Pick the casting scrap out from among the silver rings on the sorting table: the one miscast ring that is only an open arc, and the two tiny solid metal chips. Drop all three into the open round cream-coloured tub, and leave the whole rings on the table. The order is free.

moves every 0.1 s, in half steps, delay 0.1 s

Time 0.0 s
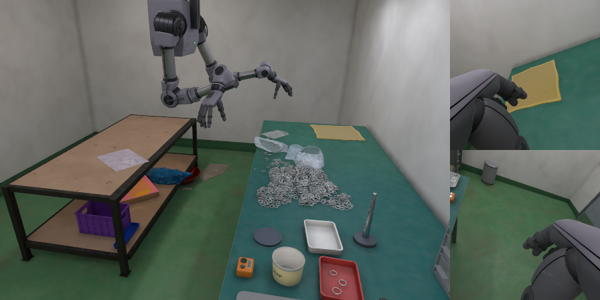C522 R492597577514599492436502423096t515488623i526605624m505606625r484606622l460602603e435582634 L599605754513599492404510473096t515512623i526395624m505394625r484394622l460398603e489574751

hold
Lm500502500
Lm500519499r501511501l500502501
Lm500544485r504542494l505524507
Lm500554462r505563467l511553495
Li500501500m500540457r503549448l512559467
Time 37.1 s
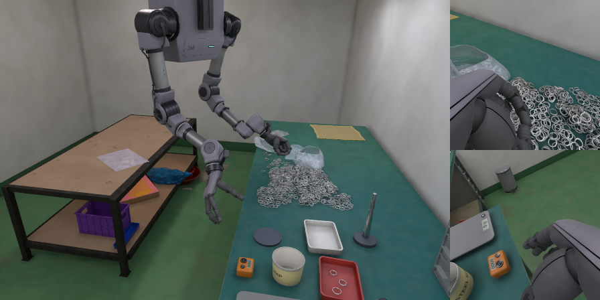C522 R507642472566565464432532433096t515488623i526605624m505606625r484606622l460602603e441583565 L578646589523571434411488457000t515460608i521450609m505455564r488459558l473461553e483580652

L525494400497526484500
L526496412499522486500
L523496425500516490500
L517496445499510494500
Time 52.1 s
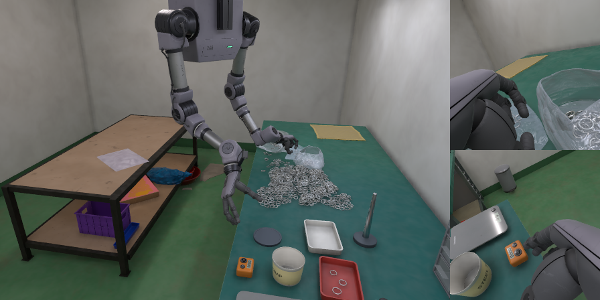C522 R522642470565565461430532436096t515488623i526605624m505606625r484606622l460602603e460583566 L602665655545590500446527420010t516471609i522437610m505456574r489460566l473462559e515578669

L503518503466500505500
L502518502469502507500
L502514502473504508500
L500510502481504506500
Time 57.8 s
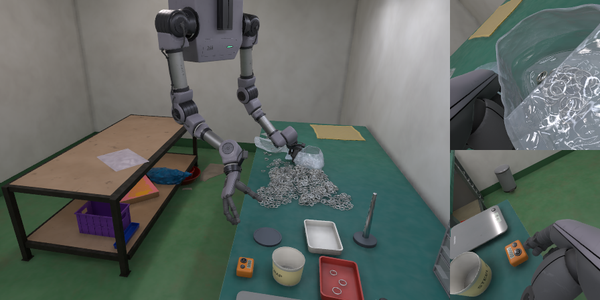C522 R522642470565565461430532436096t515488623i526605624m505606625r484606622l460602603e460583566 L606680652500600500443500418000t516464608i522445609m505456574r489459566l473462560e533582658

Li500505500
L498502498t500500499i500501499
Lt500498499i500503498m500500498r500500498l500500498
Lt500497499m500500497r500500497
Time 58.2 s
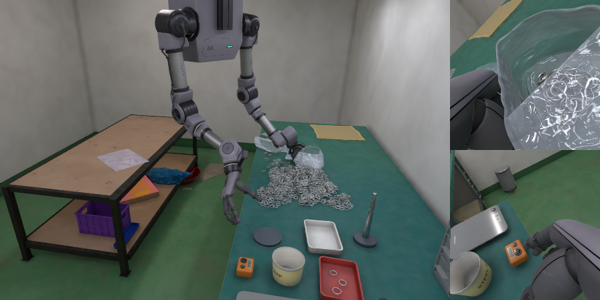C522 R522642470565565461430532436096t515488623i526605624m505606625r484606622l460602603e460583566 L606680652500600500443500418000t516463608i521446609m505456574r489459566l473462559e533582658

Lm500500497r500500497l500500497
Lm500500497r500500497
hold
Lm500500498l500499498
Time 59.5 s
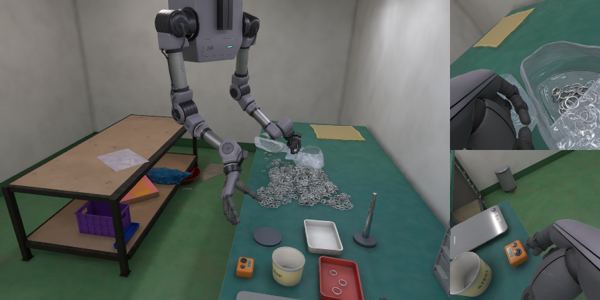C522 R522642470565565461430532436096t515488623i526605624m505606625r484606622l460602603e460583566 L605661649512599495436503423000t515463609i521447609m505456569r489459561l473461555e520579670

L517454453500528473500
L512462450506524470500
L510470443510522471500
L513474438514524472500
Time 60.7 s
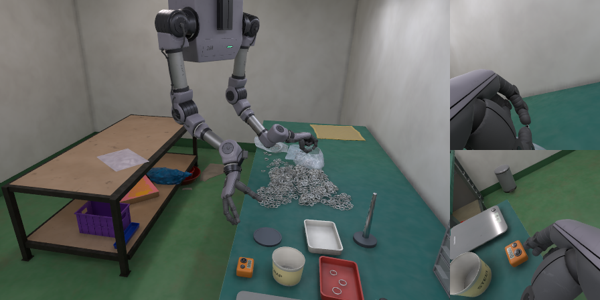C522 R522642470565565461430532436096t515488623i526605624m505606625r484606622l460602603e460583566 L617644607563578495427556460000t515463609i521447609m505456569r489459561l473461555e520583649

L507500474485506487500
L505500485490504492500
L503500493495502497500
hold
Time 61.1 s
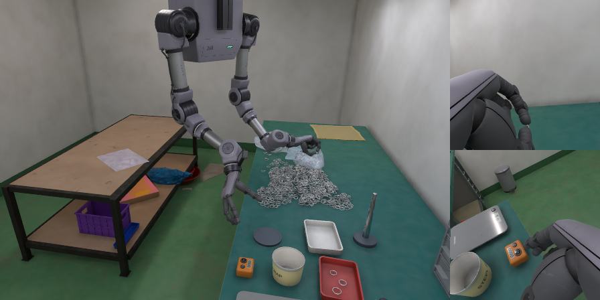C522 R522642470565565461430532436096t515488623i526605624m505606625r484606622l460602603e460583566 L618644601569571486431558457000t515463609i521447609m505456569r489459561l473461555e522583648

L500500502
hold
hold
hold
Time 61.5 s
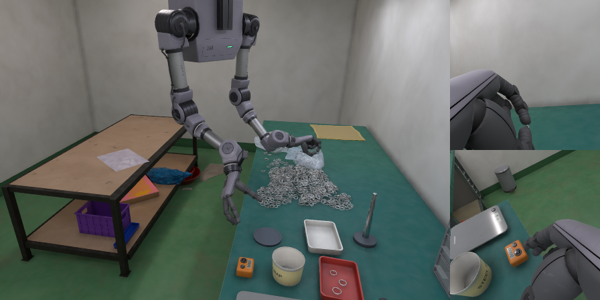C522 R522642470565565461430532436096t515488623i526605624m505606625r484606622l460602603e460583566 L618643601569571485431558457000t515463609i521447609m505456569r489459561l473461555e522583648

B502498497
B506492489
B513483477
B519474464
B525466453
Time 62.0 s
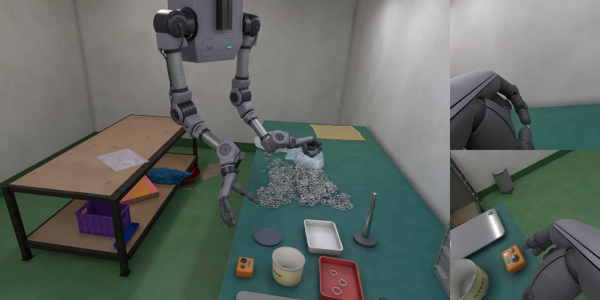C522 R515642463563565458427532439096t515488623i526605624m505606625r484606622l460602603e456583559 L617643589568571482429558461000t515463609i521447609m505456569r489459561l473461555e523583638

B530459444
B533453436
B536447429
L497502497498500500500 B538445426
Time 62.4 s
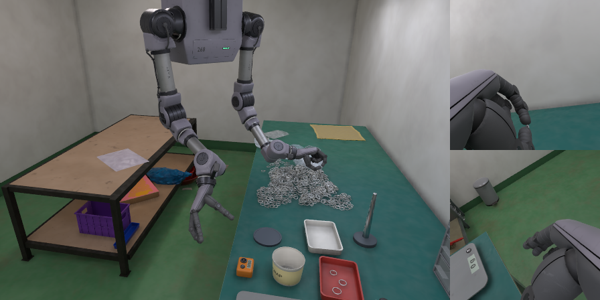C522 R486642437555565448418532453096t515488623i526605624m505606625r484606622l460602603e443583542 L608643544564571471423558473000t515463609i521447609m505456569r489459561l473461555e524583606

L498502502 B540443423
B539444425
B537445427
B534450433
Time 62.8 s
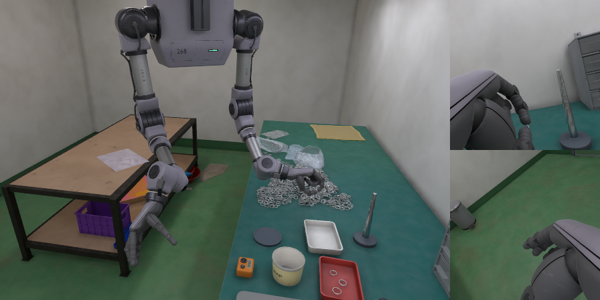C522 R437641409541565436409532474096t515488623i526605624m505606625r484606622l460602603e424583524 L581643483555571456419558492000t515463609i521447609m505456569r489459561l473461555e516583569

B532454438
B528462447
B522469457
B516478469
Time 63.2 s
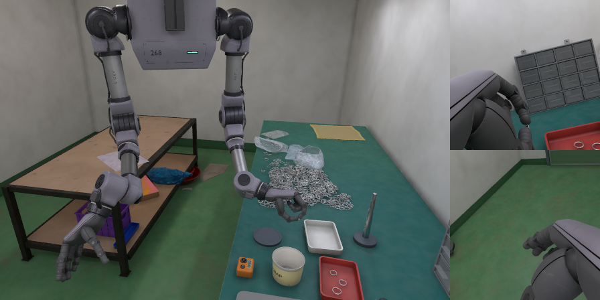C522 R402641399530565430406532489096t515488623i526605624m505606625r484606622l460602603e407583514 L556644448547571447419558505000t515463609i521447609m505456569r489459561l473461555e506583544

B510487482
hold
hold
hold
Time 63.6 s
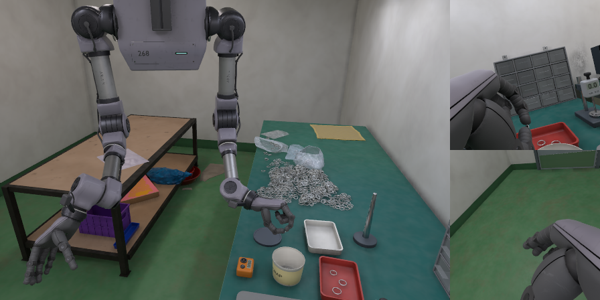C522 R395642398528565430405532492096t515488623i526605624m505606625r484606622l460602603e404583512 L550644442545571446419558508000t515463609i521447609m505456569r489459561l473461555e503583539

hold
hold
hold
L500500500
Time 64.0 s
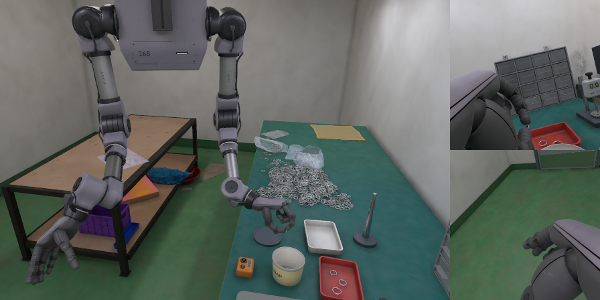C522 R395642398528565430405532492096t515488623i526605624m505606625r484606622l460602603e404583512 L551644443545571446419558508000t515463609i521447609m505456569r489459561l473461555e504583539

hold
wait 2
L500500498504500499500
L502500498510500498500
L503500493518502498500
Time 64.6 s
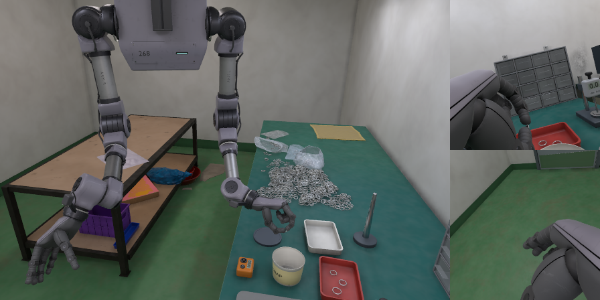C522 R395642398528565430405532492096t515488623i526605624m505606625r484606622l460602603e404583512 L551644443545572447419558509000t515463609i521447609m505456569r489459561l473461555e503583539

L504502491524502497500
L506504489527504494500
L505508487530508496500
L504520483525512501500
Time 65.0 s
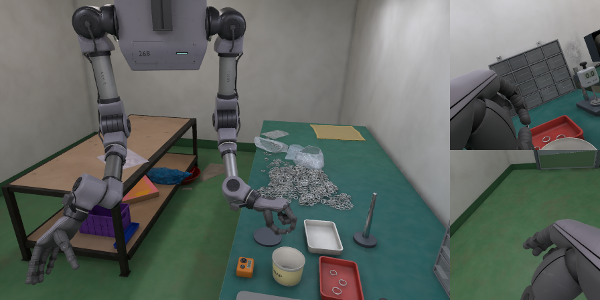C522 R395642398528565430405532492096t515488623i526605624m505606625r484606622l460602603e404583512 L552645441546580461422557524000t515463609i521447609m505456569r489459561l473461555e503583536

L504528479515514511500
L504526481501512522500
L503522487492506530500
L503516493489500533500
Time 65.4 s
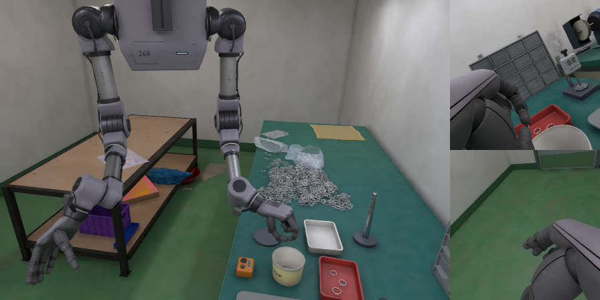C522 R395642398528565430405532492096t515488623i526605624m505606625r484606622l460602603e404583512 L552650437534586462418547533000t515463609i521447609m505456569r489459561l473461555e506583534

L501514494489498533500
L501514494489498533500
L501516496491496533500
L503518497491496533500
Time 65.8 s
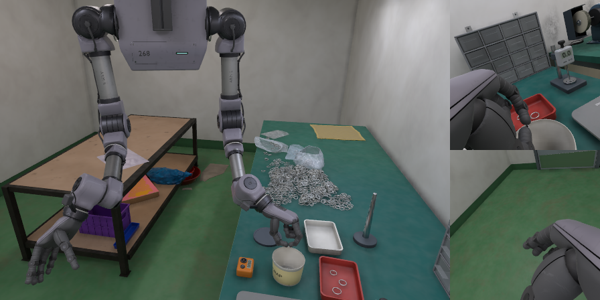C522 R395642398528565430405532492096t515488623i526605624m505606625r484606622l460602603e404583512 L552654435511588454407526528000t515463609i521447609m505456569r489459561l473461555e508583535

L503518495493496532500
L503518497494496528500
L503516497496496521500
L503514497499498516500
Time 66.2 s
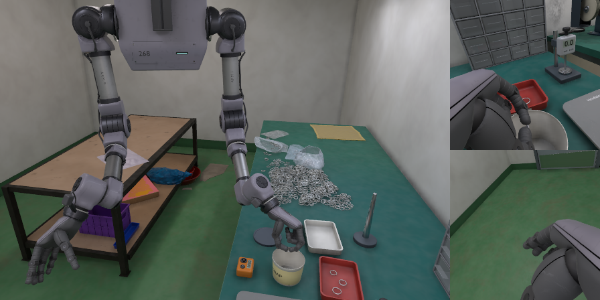C522 R395642398528565430405532492096t515488623i526605624m505606625r484606622l460602603e404583512 L552658435494586450403508524000t515463609i521447609m505456569r489459561l473461555e510583534

L502510498500500510500
hold
L500502502
hold
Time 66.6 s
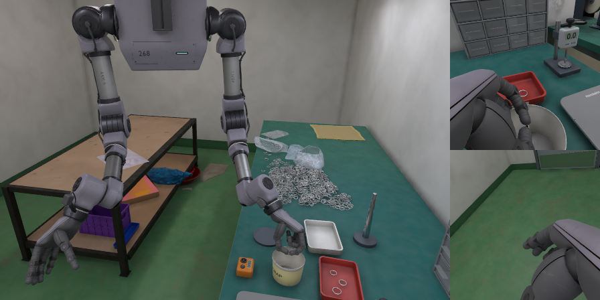C522 R395642398528565430405532492096t515488623i526605624m505606625r484606622l460602603e404583512 L552659434490586450403503524000t515463609i521447609m505456569r489459561l473461555e511583533

hold
hold
Lt501498499i500502499
Lt500499500i500501500
Lt500501500i500499500
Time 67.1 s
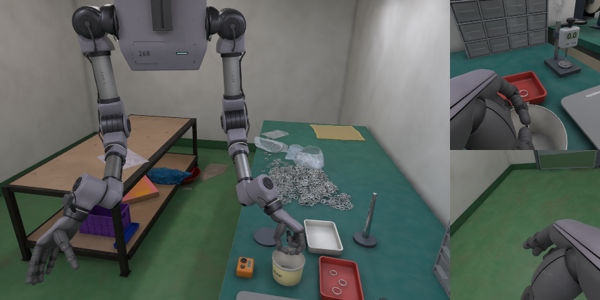C522 R395642398528565430405532492096t515488623i526605624m505606625r484606622l460602603e404583512 L552659434490586450403503524000t515464609i521447609m505456569r489459561l473461555e511583533

hold
Lt500502500i500498500
Lt500504500i501494500m500500503r500500502l500501502
Lt500507500i501491500m500500504r500500503l500501503
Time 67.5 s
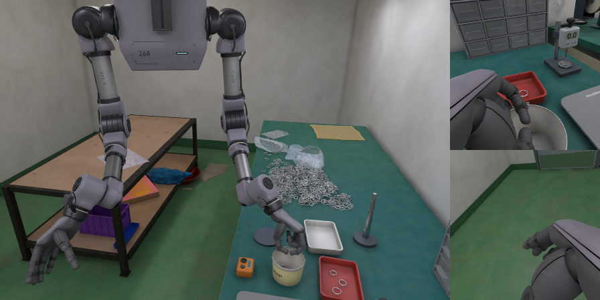C522 R395642398528565430405532492096t515488623i526605624m505606625r484606622l460602603e404583512 L552659434490586450403503524000t515465609i522445610m505456569r489459561l473461555e511583533

Lm500500504r500500504l500501504
Lt500503499m500500503
hold
hold
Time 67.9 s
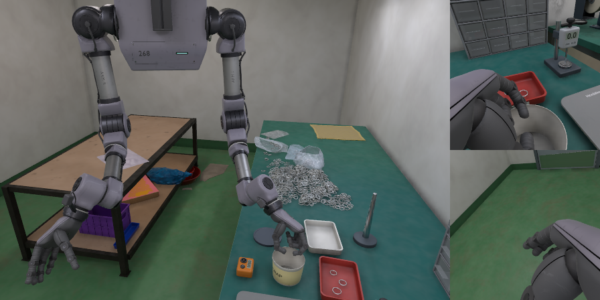C522 R395642398528565430405532492096t515488623i526605624m505606625r484606622l460602603e404583512 L552659434490586450403503524010t515471608i522437610m505456574r489459566l473463559e511583533

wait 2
L500492502t500503500i500497500
L503480505t500506501i501493500
L507466513t500509501i501490500
L513454522t500509500i501490500
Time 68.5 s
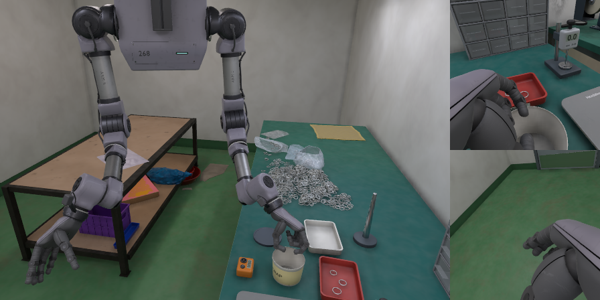C522 R395642398528565430405532492096t515488623i526605624m505606625r484606622l460602603e404583512 L552656435490586450403503524016t515475608i523432610m505456574r489459566l473463559e511583536

L520448535
L524448544
L524458544
L521468539t500501500
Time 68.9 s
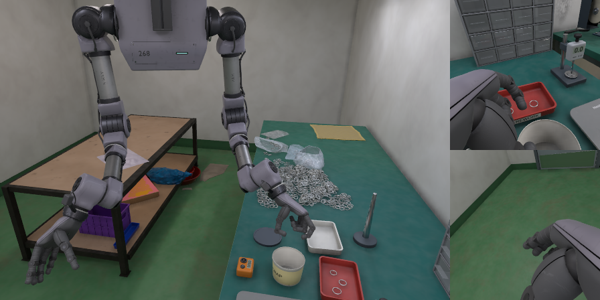C522 R395642398528565430405532492096t515488623i526605624m505606625r484606622l460602603e404583512 L557645444490586450403503524028t515482608i524424610m505456574r489459566l473463559e513581548

L516478527
L510488518
L506494509
hold
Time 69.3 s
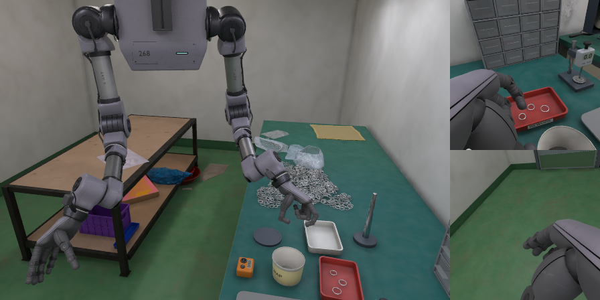C522 R395642398528565430405532492096t515488623i526605624m505606625r484606622l460602603e404583512 L559642448490586450403503524028t515483608i524424610m505456574r489459566l473463559e516580553

hold
hold
hold
hold
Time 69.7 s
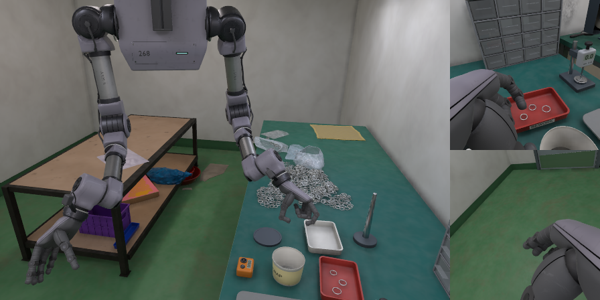C522 R395642398528565430405532492096t515488623i526605624m505606625r484606622l460602603e404583512 L560641448490586450403503524028t515483608i524424610m505456574r489459566l473463559e516580553

hold
hold
hold
hold
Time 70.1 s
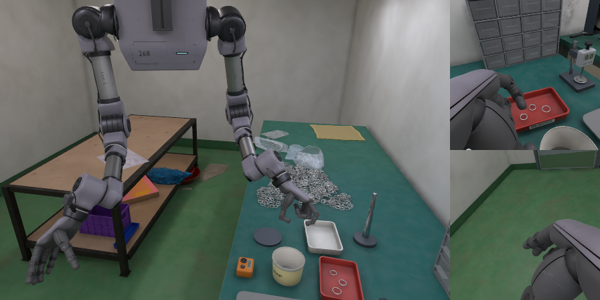C522 R395642398528565430405532492096t515488623i526605624m505606625r484606622l460602603e404583512 L560641448490586450403503524028t515483608i524424610m505456574r489459566l473463559e516580553

done
